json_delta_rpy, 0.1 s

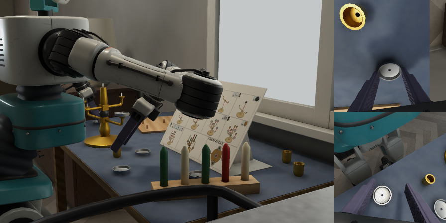R 235 -108 83, -38 43 -82, 74 67 1, 69. L 456 495 19, 40 -9 -91, 22 98 0, 52. Base. Camera -299 -1094 401, 57 80 -19, 81 -58 0

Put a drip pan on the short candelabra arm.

{"right": {"position": {"x": -1.4, "y": -1.5, "z": -8.0}, "rotation": {"roll": 0.2, "pitch": -0.4, "yaw": 0.7}}, "left": {"grip": 0.33}}
